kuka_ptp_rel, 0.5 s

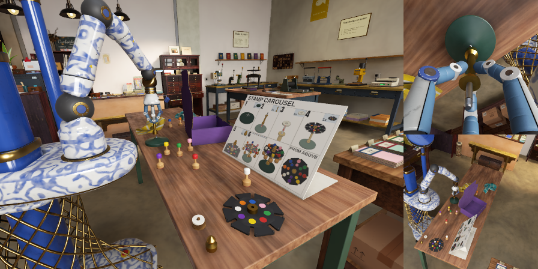R joints -37 18 16 117 -6 46 -155, 303 308 951, -1 0 -100, -84 -54 0, 10, tips 0 -14 145, 11 7 145, -11 6 145. Torso joints 532. Base. Camera 350 -720 1191, 20 93 -32, 98 -22 -4

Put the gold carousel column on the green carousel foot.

PTP_REL {A1 -0.96, A2 -0.03, A3 -0.55, A4 2.54, A5 -2.09, A6 -4.48, A7 2.13}
GRIP(0.0)
SET_index({index_x -0.4, index_y 1.4, index_z 1.1})
SET_middle({middle_x -1.1, middle_y -0.2, middle_z 1.2})
